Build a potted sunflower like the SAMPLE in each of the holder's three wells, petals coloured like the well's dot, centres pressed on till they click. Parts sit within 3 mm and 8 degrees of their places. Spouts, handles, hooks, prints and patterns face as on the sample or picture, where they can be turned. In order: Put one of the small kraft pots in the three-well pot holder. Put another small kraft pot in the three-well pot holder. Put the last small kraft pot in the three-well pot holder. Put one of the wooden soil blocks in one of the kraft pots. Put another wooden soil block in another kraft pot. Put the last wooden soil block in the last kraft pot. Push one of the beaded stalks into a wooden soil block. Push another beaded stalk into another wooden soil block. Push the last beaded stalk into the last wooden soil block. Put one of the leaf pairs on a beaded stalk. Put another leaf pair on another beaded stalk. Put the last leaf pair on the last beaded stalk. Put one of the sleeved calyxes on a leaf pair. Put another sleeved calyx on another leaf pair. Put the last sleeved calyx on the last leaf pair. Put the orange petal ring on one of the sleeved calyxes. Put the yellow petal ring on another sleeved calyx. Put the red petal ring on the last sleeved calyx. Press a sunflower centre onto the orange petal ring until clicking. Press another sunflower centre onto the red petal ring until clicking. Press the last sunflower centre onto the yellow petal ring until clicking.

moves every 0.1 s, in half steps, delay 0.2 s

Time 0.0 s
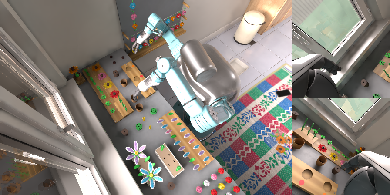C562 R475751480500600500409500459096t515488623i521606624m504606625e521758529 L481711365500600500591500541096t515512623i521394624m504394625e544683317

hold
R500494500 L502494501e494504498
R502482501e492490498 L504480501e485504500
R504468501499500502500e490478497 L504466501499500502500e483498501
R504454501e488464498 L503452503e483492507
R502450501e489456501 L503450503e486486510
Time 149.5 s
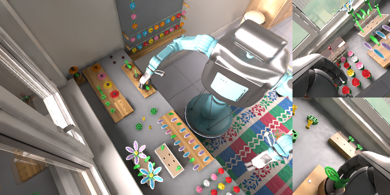C562 R478798429500600500416500446034t515522624i524571625m507571625e546756497 L620764284500600500580500560028t515475624i524432626m506432625e712713310

R498502499501494498500
R498502499
R497502500500498500500
hold
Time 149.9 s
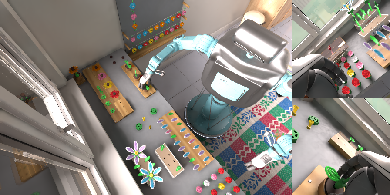C562 R478798429500600500418500443034t515522624i524571625m507571625e545755497 L620764284500600500580500560028t515475624i524432626m506432625e712713310

hold
hold
hold
Rt500498501i500503500m500504501
Rt500494501i500507500m500507501
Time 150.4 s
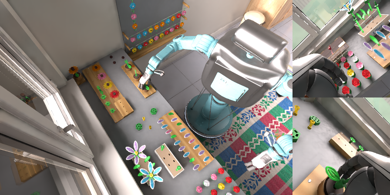C562 R478798429500600500418500443034t515521624i524571625m507571625e545755497 L620764284500600500580500560028t515475624i524432626m506432625e712713310

Rt500494500i500508500m500508500
Rt500494500m500505500
hold
Rt500499500
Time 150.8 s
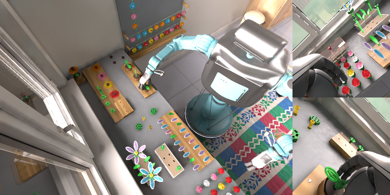C562 R478798429500600500418500443047t515516624i524578625m507578625e545756497 L620764284500600500580500560028t515475624i524432626m506432625e712713310

hold
R498498499
hold
R500496500
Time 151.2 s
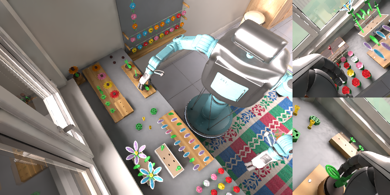C562 R478798429500600500418500443050t515514624i524579625m507579625e545756497 L620764284500600500580500560028t515475624i524432626m506432625e712713310

hold
R500494500
R500492500
R500492500
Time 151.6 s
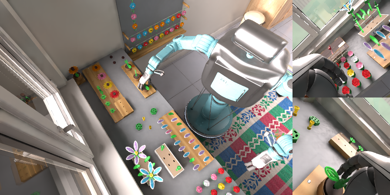C562 R478797429500600500418500443050t515514624i524579625m507579625e545755497 L620764284500600500580500560028t515475624i524432626m506432625e712713310

R500496500
hold
hold
R500482500t500505500i500495500m500495500
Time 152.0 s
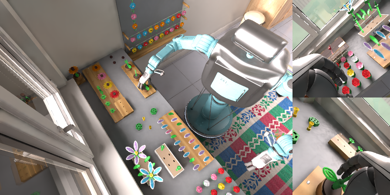C562 R478796429500600500418500443050t515514624i524579625m507579625e545755497 L620764284500600500580500560028t515475624i524432626m506432625e712713310

R500462500
R500442500t500505500i500495500m500495500
R500428500t500504500i500495500m500495500
R501422498t500504500i500496500
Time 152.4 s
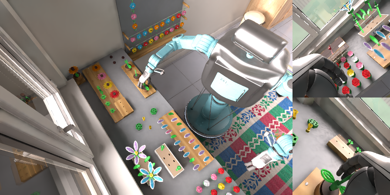C562 R478791429500600500418500443042t515518624i524575625m507575625e543753498 L620764284500600500580500560028t515475624i524432626m506432625e712713310

R496424499t500499500i500499500m500499500
R474438497t500502500i500499500m500499500
R447458495
R424498494i500498500m500498500
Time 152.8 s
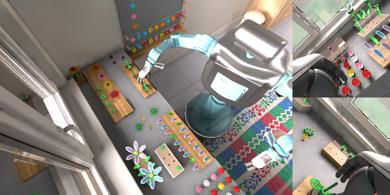C562 R477775429500600500418500443036t515520624i524571625m507571625e536748498 L620764284500600500580500560028t515475624i524432626m506432625e712713310

R413538492t500502500
R413562492i499500500m500501500
R420568496i500501500m500501500
R443562497500502503500
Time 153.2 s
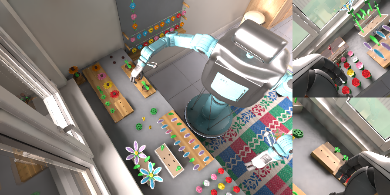C562 R461777427501600500418501443032t515523624i524570625m507569625e526743493 L620764284500600500580500560028t515475624i524432626m506432625e712713310

R467552499
R486532498
hold
R500502500
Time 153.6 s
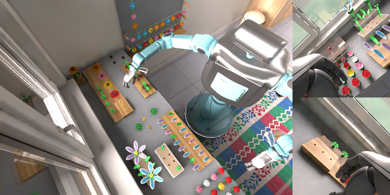C562 R450788426500600501418501443032t515523624i524571625m507570625e523744489 L620764284500600500580500560028t515475624i524432626m506432625e712713310

hold
B501499500
B505492500
B511480500
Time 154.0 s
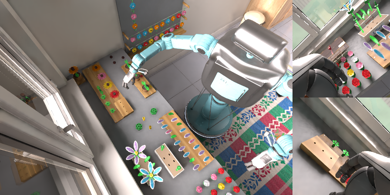C562 R450789426500600500418500443032t515523624i524571625m507570625e523744489 L620764284500600500580500560028t515475624i524432626m506432625e712713310

B518466500
B524457500
B527453500
B526454501
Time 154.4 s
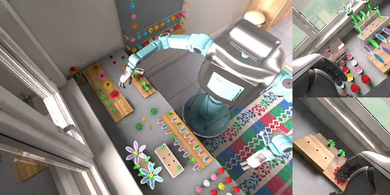C562 R438789428500600500418500443032t515523624i524571625m507570625e508744492 L609764286500600500580500560028t515475624i524432626m506432625e697713312

B522461501
B516472500
B508485500
hold
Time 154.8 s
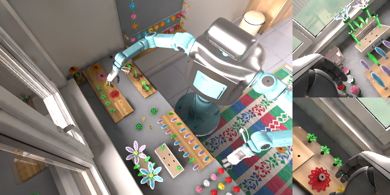C562 R416789432500600500418500443032t515523624i524571625m507570625e488744495 L587764289500600500580500560028t515475624i524432626m506432625e678713315

hold
hold
hold
hold
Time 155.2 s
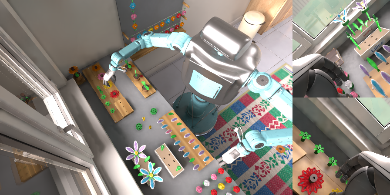C562 R415789432500600500418500443032t515523624i524571625m507570625e487744495 L585764290500600500580500561028t515475624i524432626m506432625e677713316

hold
R497500500i500499500m500499500
R477502499t500502500
R453502497t500503500i500498500m500499500
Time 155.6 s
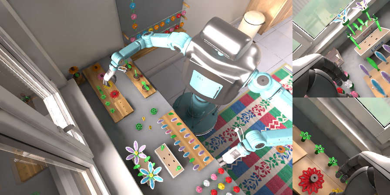C562 R414789432500600500418500443032t515523624i524571625m507570625e487744495 L585764290500600500580500560028t515475624i524432626m506432625e677713316

R424504494t500501500i500499500
R406508494t500502500i500498500m500498500
R400522497499502502500
R412540496t500503500
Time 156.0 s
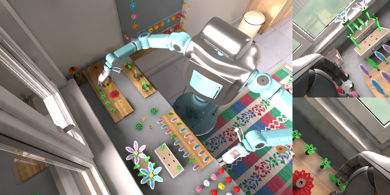C562 R400790431500600501418501443028t516525624i524569625m507569625e478741486 L585764290500600500580500561028t515475624i524432626m506432625e677713316

R444550495500500500500t499500500
R475546495
R493530499
hold
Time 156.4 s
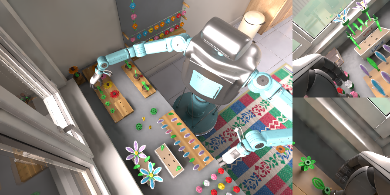C562 R387799430501600500418501443026t515527624i524568625m507568625e472744470 L585764290500600500580500560028t515475624i524432626m506432625e677713316

hold
hold
hold
hold
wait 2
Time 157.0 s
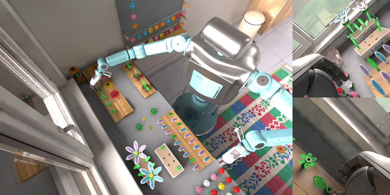C562 R387800430500600500418500443026t515526624i524568625m507568625e472744469 L585764290500600500580500560028t515475624i524432626m506432625e677713316

R515510479t500497500i500503500m500503500
R529520462
R527530465i500502500
R513530482
R505528494
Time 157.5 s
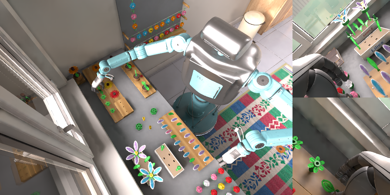C562 R391804425500600500418500443032t515524625i524570625m507570625e474747470 L585764290500600500580500561028t515475624i524432626m506432625e677713316

R501520498
R500512500
hold
hold
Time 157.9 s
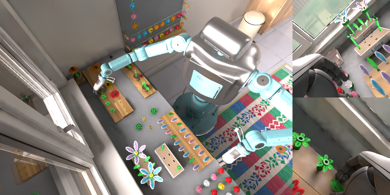C562 R392808424500600500418500443032t515523624i524570625m507570625e475749468 L585764290500600500580500560028t515475624i524432626m506432625e677713316

Rt500504500i500497500m500497500
Rt500506500i500495500m500495500
Ri500495500m500495500
Rt500506500i500495500m500495500
Rt500506500i500495500m500495500
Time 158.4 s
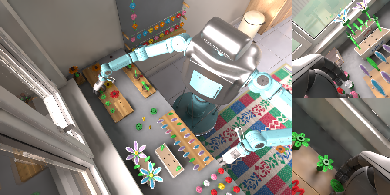C562 R392808424500600500418500443026t515526625i524567625m507567625e475749468 L585764290500600500580500560028t515475624i524432626m506432625e677713316

Rt500506500i500494500m500495500
Ri500494500m500495500
Rt501505498i500498499m500499499
Rt501509498i499498499m500498499
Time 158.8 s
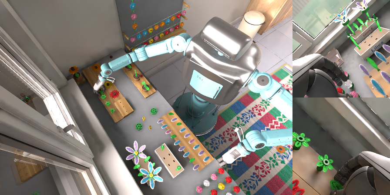C562 R392808424500600500418500443018t515528625i524561626m507562626e475749468 L585764290500600500580500560028t515475624i524432626m506432625e677713316

hold
R501504498t501509498i499497499
R507502495i499496499m499497499
R515500489
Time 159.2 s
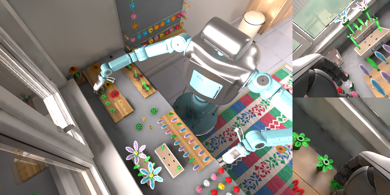C562 R392808424500600500418500443018t515529625i524562626m507562626e475749468 L585764290500600500580500560028t515475624i524432626m506432625e677713316

R519500487
R517500489
R509502492
hold
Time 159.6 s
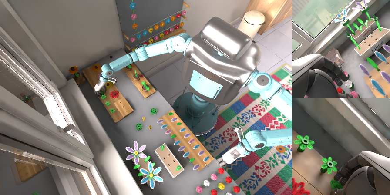C562 R395808422500600500418500443017t515530625i524562626m506562626e476750470 L585764290500600500580500560028t515475624i524432626m506432625e677713316

R501504498
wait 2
Rt500504499i500498499m500498499
Rt501500500i500499500m500499500
Rt500499500i500501500m500501500
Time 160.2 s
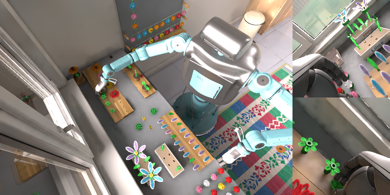C562 R395808421500600500418500443017t514530625i524562626m506562626e477750470 L585764290500600500580500560028t515475624i524432626m506432625e677713316

Rt500498500i500502500m500502500
R500504500t500498500i500503500m500503500
Rt500497500i500503500m500503500
Rt500494500i500507500m500506500
Rt501494500m500506500
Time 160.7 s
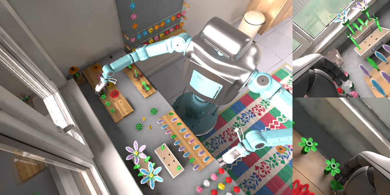C562 R395808421500600500418500443021t514528625i524564626m506565626e477750470 L585764290500600500580500560028t515475624i524432626m506432625e677713316

hold
Ri500503500m501503500
R500494500
R500480500
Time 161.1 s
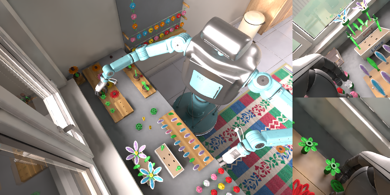C562 R395808421500600500418500443031t515523624i524570626m506570625e477750470 L585764290500600500580500560028t515475624i524432626m506432625e677713316

R494468508t500503500i500499500m500499500
R484468523t500507499i500496499m500497499
R481476529t500503500i500499500m500499500
R484482526t500505499i500497499m500497499
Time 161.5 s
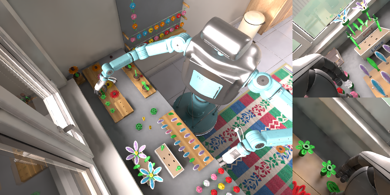C562 R394803423500600500418500443029t515525624i524570625m507570625e476748472 L585764290500600500580500560028t515475624i524432626m506432625e677713316

R489488517t500498500i500499500m500499500
hold
R499500502
hold
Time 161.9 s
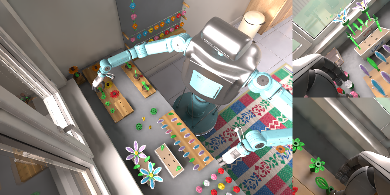C562 R391800427500600500418500443027t515526624i524568625m507568625e475746473 L585764290500600500580500560028t515475624i524432626m506432625e677713316

hold
R499518502t500501500
R499534502t500505500i500498500m500498500
R500540500t500501500i500500501m499500500
R498534499t500504500i500498500m500498500
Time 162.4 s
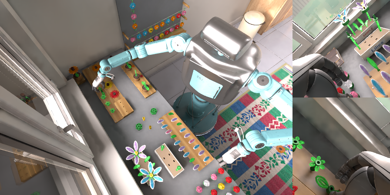C562 R391804427500600500418500443026t515527624i524567625m507568625e475747471 L585764290500600500580500560028t515475624i524432626m506432625e677713316

R500520500t500498500i500501500m500500501
hold
Ri500501500m500501500
hold
